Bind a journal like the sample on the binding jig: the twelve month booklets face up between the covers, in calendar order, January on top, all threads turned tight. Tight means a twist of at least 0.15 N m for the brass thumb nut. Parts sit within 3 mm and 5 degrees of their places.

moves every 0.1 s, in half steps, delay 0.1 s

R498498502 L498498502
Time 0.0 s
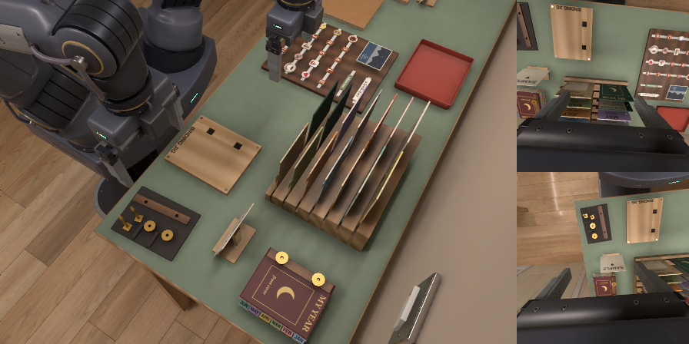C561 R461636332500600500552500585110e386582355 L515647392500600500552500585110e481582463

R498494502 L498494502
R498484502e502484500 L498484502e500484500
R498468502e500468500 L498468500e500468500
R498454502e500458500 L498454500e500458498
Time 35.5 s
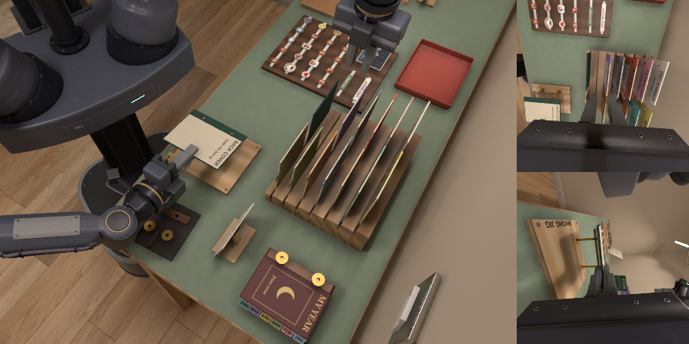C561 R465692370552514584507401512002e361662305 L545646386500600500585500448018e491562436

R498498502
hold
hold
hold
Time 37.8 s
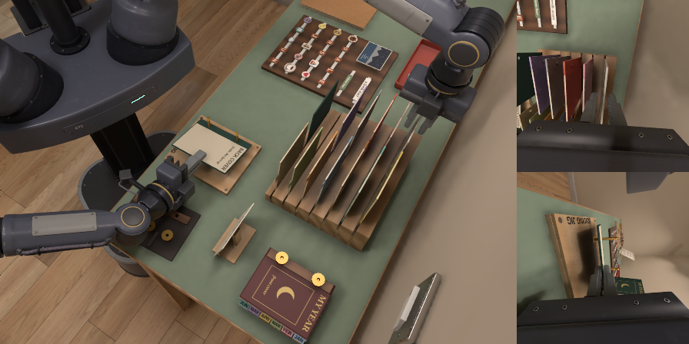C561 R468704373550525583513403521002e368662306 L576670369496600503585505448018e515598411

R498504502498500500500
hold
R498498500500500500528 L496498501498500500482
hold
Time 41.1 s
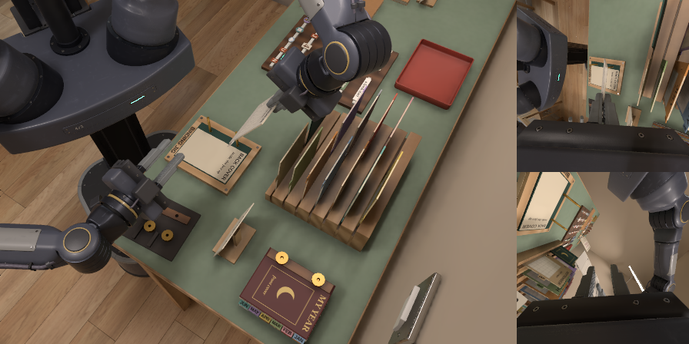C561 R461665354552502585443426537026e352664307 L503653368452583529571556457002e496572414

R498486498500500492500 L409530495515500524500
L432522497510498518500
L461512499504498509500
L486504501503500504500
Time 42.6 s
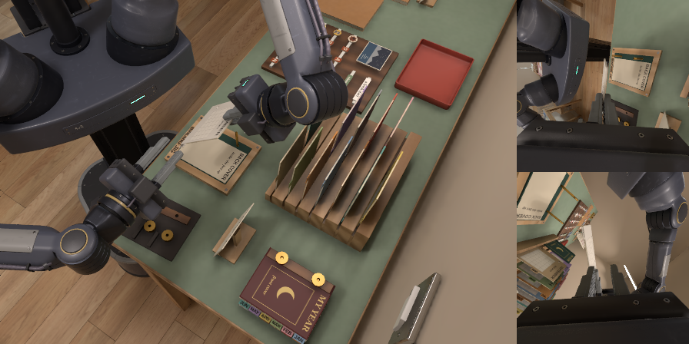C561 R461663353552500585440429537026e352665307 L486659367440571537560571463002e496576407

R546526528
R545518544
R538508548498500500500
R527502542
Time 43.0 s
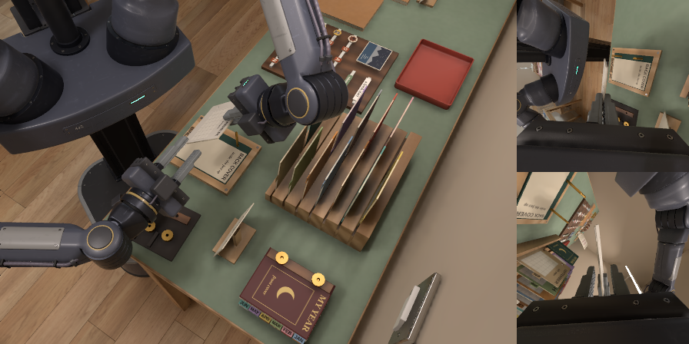C561 R469668358552500585439429536026e360667308 L486659367440571537560571463002e496576407

R513498524
hold
hold
R498500500500500500474
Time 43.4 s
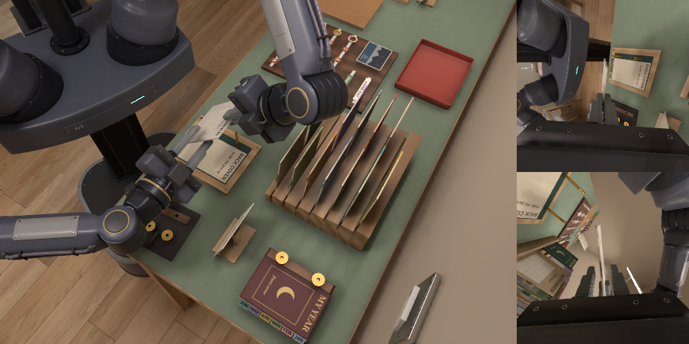C561 R473669364552500586439429537026e365668308 L486659367440571537560571463002e496576407

hold
hold
hold
hold
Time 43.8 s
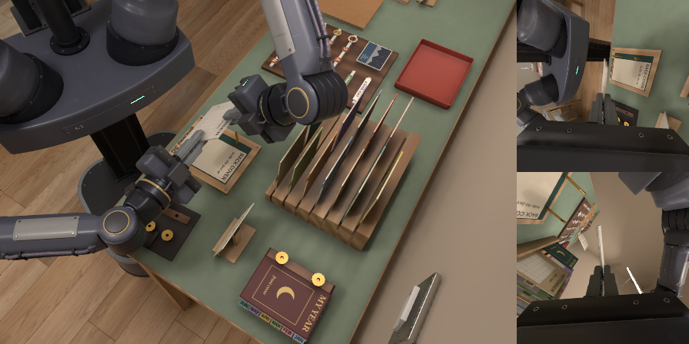C561 R473669364552500585440429537003e365668308 L486659367440571537560571463002e496576407

hold
L500500500500500500516
hold
hold
hold
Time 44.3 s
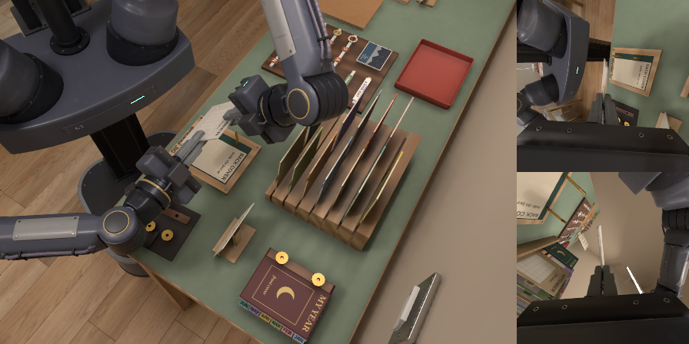C561 R473669364552500585440429537002e365668308 L486659366440570537560571463010e496576406

hold
hold
R494502503 L500494500
R478522514 L517474491
R464542523503500504500 L539456482497500496500
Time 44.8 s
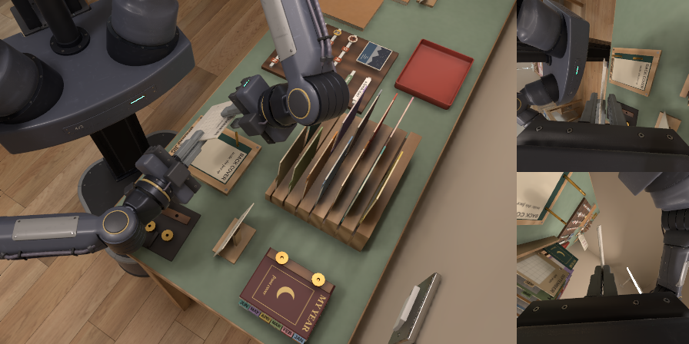C561 R473669364552500585440429537002e364668308 L486659366440570537560571463018e496576406

R469542520507502517500 L564454494491500487500
R482532514512502530500 L580464515486500478500
R492524510514502538500e496482491 L587476536482500471500
R494522509516502538500 L584488545479500467500
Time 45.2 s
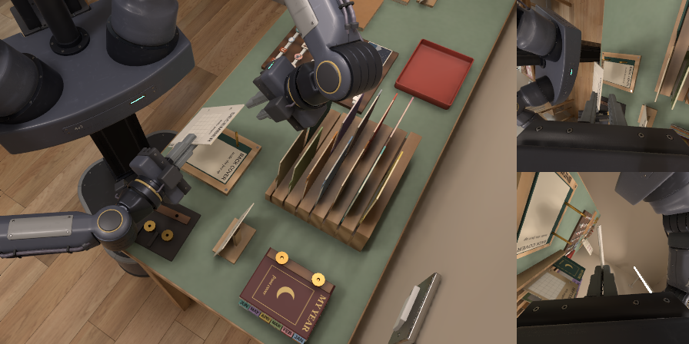C561 R467678368553503585451419533002e359669309 L501650366448579532567561459018e496574410

R495522507516502538500 L585492549479500465500
R495522505516502538500 L585490549479500465500
R495522505514504538500 L585490547479500465500
R493522505514504538500 L587490548479500463500
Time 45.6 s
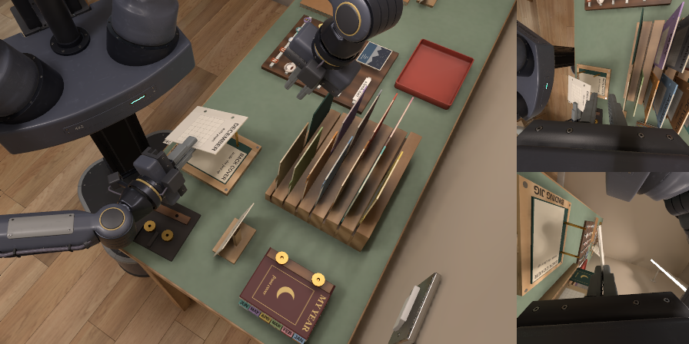C561 R467682369553508585476406524002e359665307 L518649376469593519579536451018e493567422

R493520507516504538500 L585490550479500463500
R495522507515502534500 L580488545479500467500
R495534505509502527500 L569488537482500473500
R496542503505500515500 L551492529488500478500
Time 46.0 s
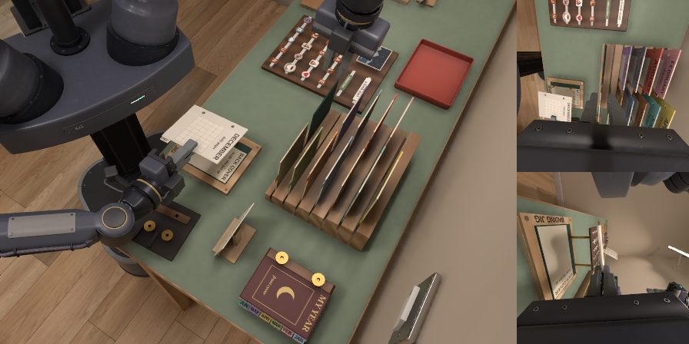C561 R466687370552513585502401514002e361660305 L536647386493600504585508448018e489562435

R496532503504500507500 L526494517493500487500
hold
R498500500 L498498500
hold
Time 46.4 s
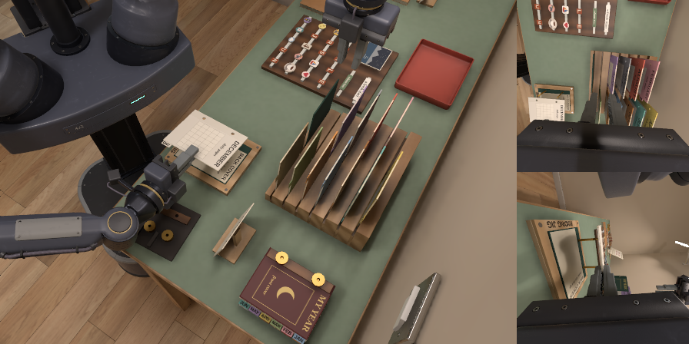C561 R465693370551514585508401512002e362661305 L541646388500600500585500448018e487560439

hold
hold
hold
L496500499
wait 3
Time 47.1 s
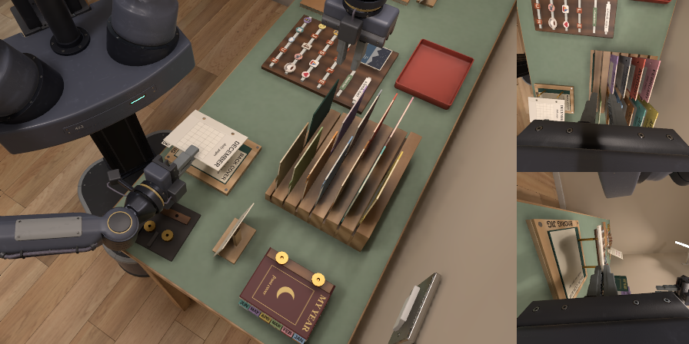C561 R465693370551514585507401512002e362661305 L541646388500600500585500448018e487560439

R504502509 L515514495
R507504517500498500500 L532532488500500502500
R509504517 L549548480503500506500
R506502511 L557556477503500506500
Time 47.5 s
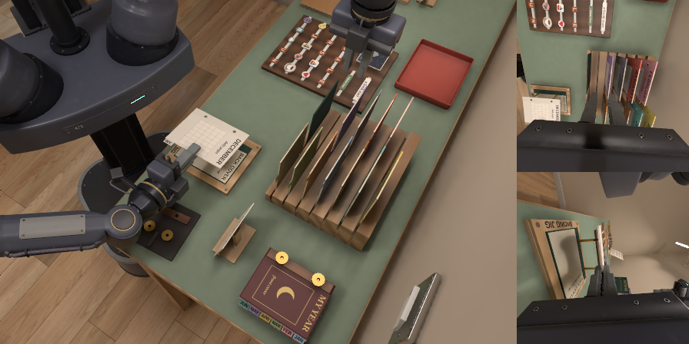C561 R467693372550514585507401512002e364661305 L546651386499600500585501448018e490562436

R501506506 L551564480503500504500
R498510502 L538568484
R498514500498500500500 L519568492500500500500
R498516500494500501500 L506566497
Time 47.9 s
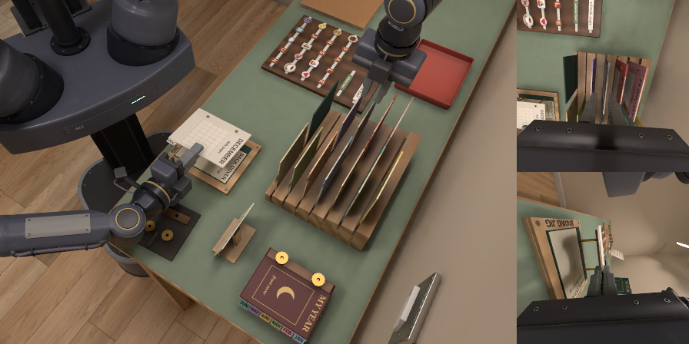C561 R467695373550514585507401512002e365662306 L556665382496600502585505448018e501572426

R498518502493500504500 L498554502
R498520502493500505500 L496544503
R498522502493500505500 L496524501
R498524500493500504500
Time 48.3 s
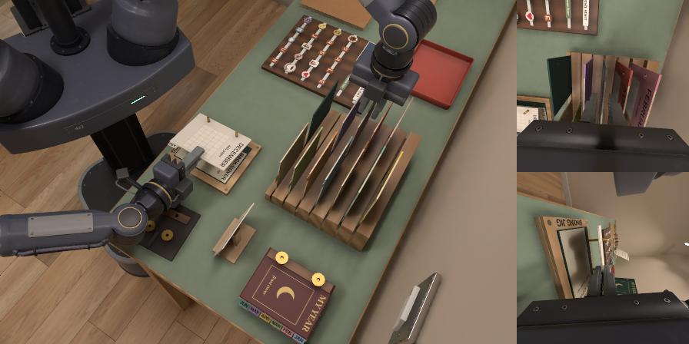C561 R467699373550520584510402517002e366661305 L556676382496600502585505448018e505577424

R498524502493500504500
R498522502493500504500
R498514502494500503500
hold
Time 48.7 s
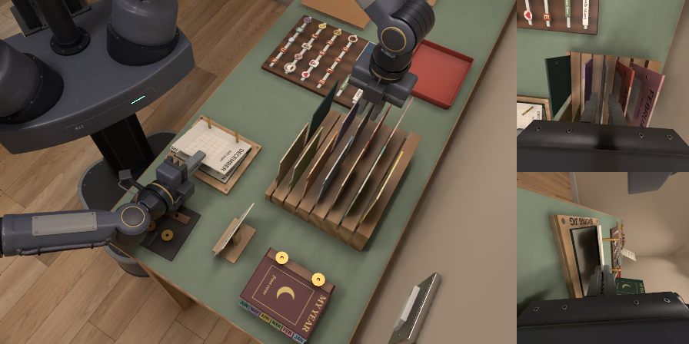C561 R467704373549526583513403522002e368660305 L556676382496600502585505448018e505578424

hold
R498498500500500500526 L498498500500500500482
hold
hold
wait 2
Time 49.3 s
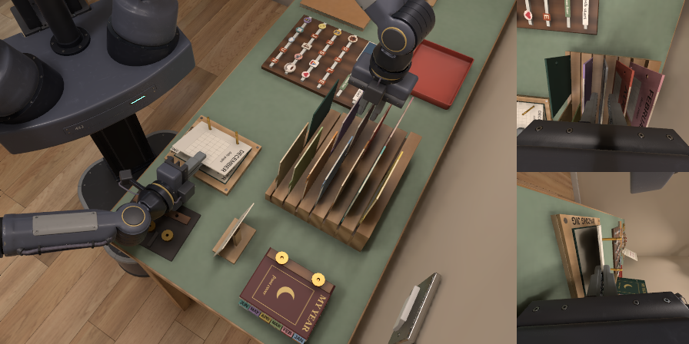C561 R468705373549527583513404523004e369660305 L556676382496600502585505448010e506578423

hold
hold
hold
R496498499e494508503 L498492502
R486494482 L500466500
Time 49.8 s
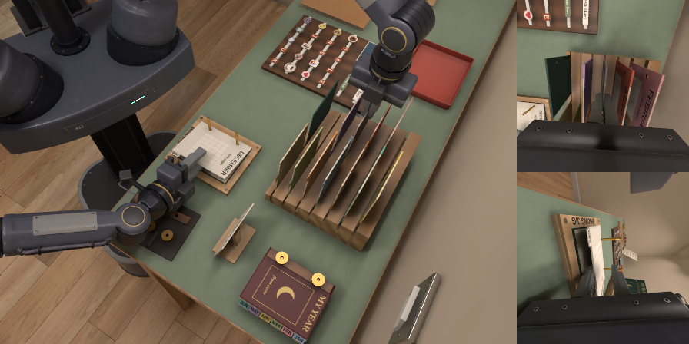C561 R468705373549526583513404523028e369660305 L556676382496600502585505448002e506578423

R476490462500500498500 L500432500
R472476452498500492497 L502404498
R475462454497498484500 L502388498
R483452467493496475497 L502382498
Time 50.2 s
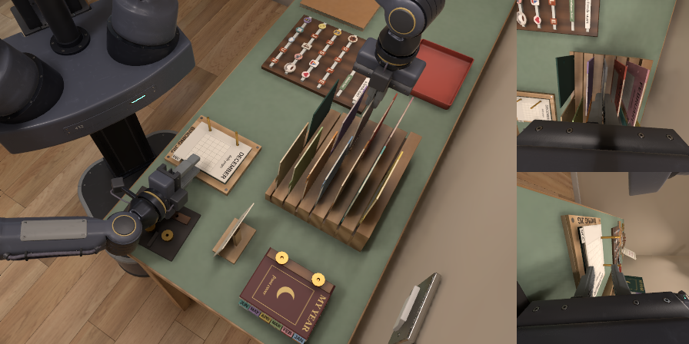C561 R464703367550526583511403523028e363659304 L556665382496600502585505448002e503574425

R492448479492496471500 L498384498500500502500
R495446487492496469500 L472398493506500509500
R497444486494496469500 L442424487511500516500
R497444486493496467500 L411472481514500522500
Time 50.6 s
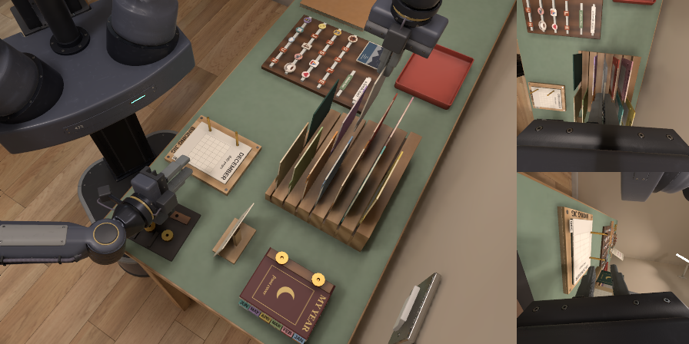C561 R462692361552520583492404528025e357658304 L555642381494600503585507448002e498569427

R497444486493496467500 L392514480515500526500
R496446489492496469500 L386538482516500528500
R497444486492496469500 L386542480518500529500
R497444486494496469500e491516506 L388540479518500529500
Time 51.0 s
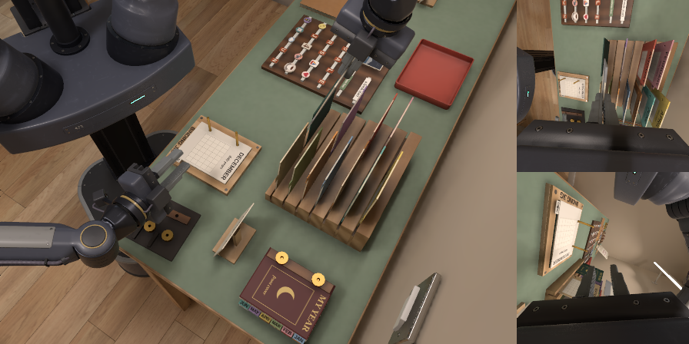C561 R461681358553512584470410532025e353660305 L535641377477596514582527450002e495568424

R497444486494496469500e493518507 L386540480518500529500
R496446489494496469500 L386540480516500528500
R496450489492498471500 L388538479516500528500
R496460491493498477500 L390540479516500528500
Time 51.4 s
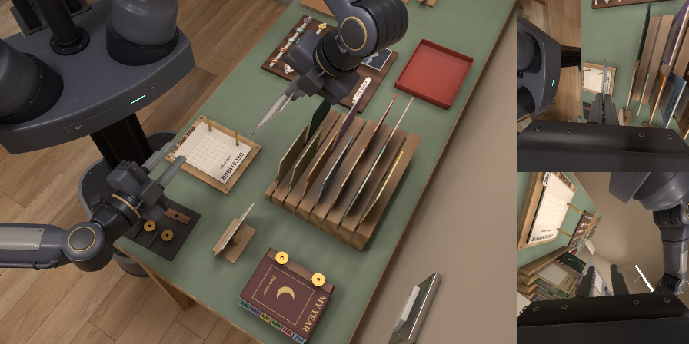C561 R461670355553504585449421535025e352662306 L511650372458587526574549455002e495570417

R497470494497498484500 L392536480516500528500
R500482498498498490500 L409530485515500524500
R500492500499500496500 L435520488509500517500
L464512495506498509500
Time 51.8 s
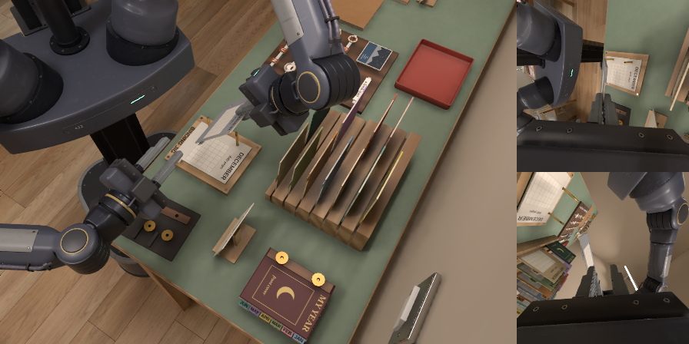C561 R461663353552500585439430537025e352663306 L490658367443574535563567461002e496575409

hold
L498498502500500500500
L500498502
R498500502
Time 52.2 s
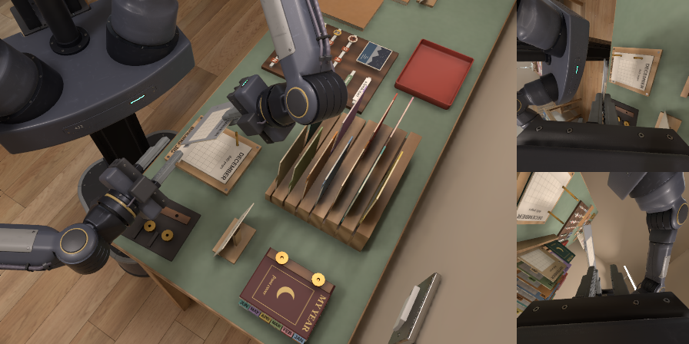C561 R461663353552500585439430537025e352663306 L485659366440571537561571463002e497576407

hold
hold
L500500502
hold
L500498502
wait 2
R519514504
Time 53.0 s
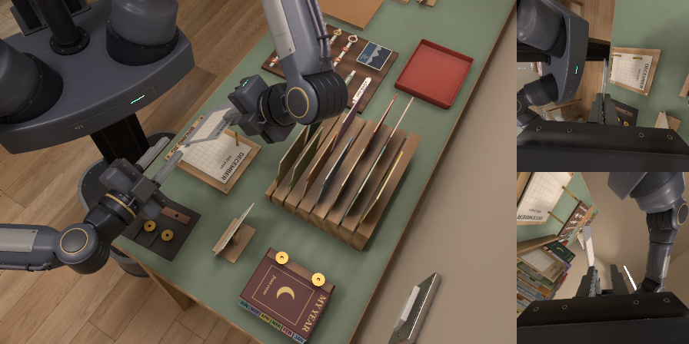C561 R461663353552500585439430537025e352663306 L486659366440571537561570463002e497576407

R538528509
R548526527 L500500502
R545516542500500500500
R536508548
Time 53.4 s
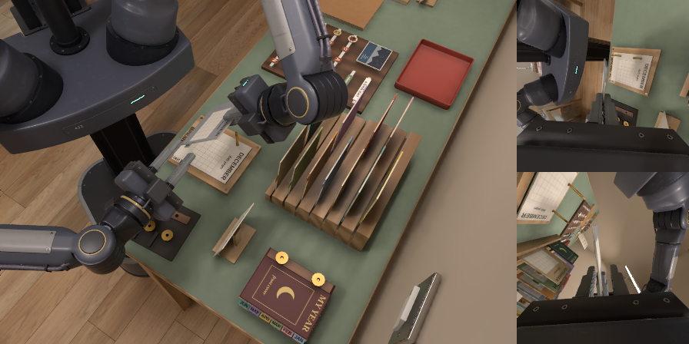C561 R467667356552500585439430537025e358665307 L486659366440571537561570463002e497576407

R527504542
R513500524
hold
hold
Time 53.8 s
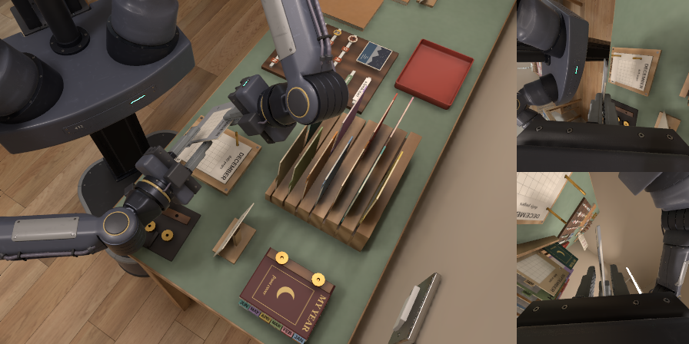C561 R473669364552500586439430537025e365666307 L486660366440571537561570463002e497576407

R498498500500500500475
L498498502
R498498502
hold
hold
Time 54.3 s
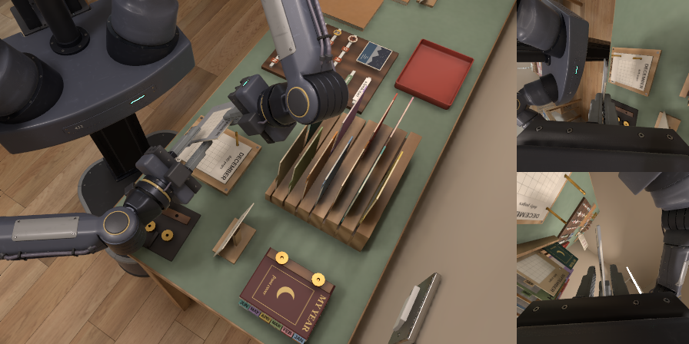C561 R473669364552500586439429537017e365666307 L486659366440571537561570463002e497576407

hold
L500500502500500500516
hold
hold
hold
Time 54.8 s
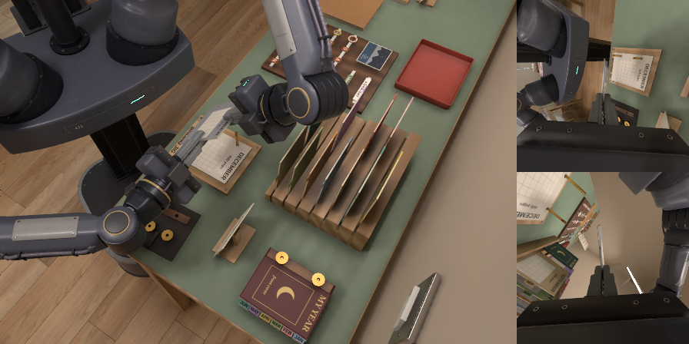C561 R473669364552500585440429537002e365666307 L486659367439570537560571463002e497576407

hold
hold
R496502503 L500494500
R480522514e482522510 L516476489
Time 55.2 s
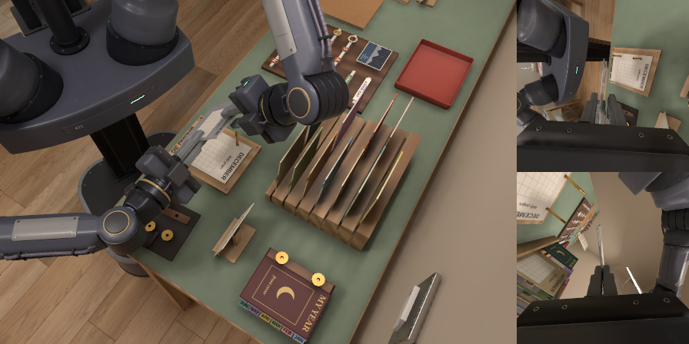C561 R473669364552500586439429537002e365666307 L486659367440571537560571463018e497576407

R464542523503500506500 L537456479497500496500
R467542521507502517500 L554454475491500487500
R482532514512502530500 L565462479486500478500
R494524509513502536500 L564476485482500471500
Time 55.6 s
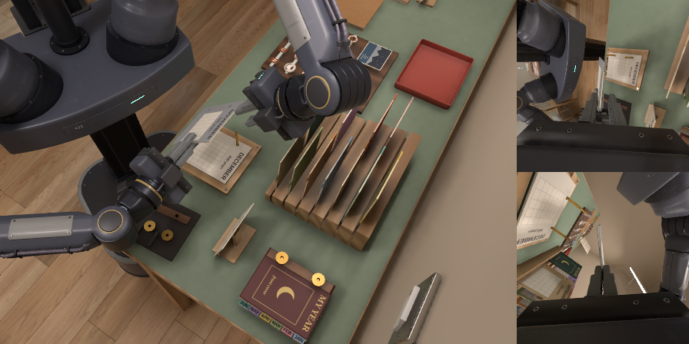C561 R468676367553501585446424535002e359670309 L495652362444575534564566460018e497576407

R494524509516502538500 L563486490479500467500
R493522507516502538500 L559492490479500465500
R493522507516504538500 L559492490479500463500
R495520505514504538500 L559490490479500465500
